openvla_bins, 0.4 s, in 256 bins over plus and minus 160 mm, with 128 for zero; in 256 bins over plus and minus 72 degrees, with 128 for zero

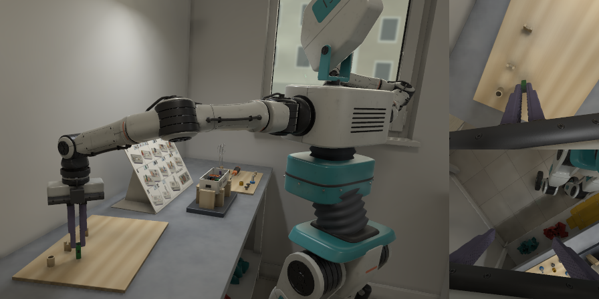R 446 -73 1411, -6 98 19, -82 6 -57, 128. L -390 245 836, -6 98 19, 88 -4 48, 11. Base. Camera 486, 6 -98 -20

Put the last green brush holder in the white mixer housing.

128 128 128 128 128 128 255 154 94 156 129 120 127 0 128 128 128
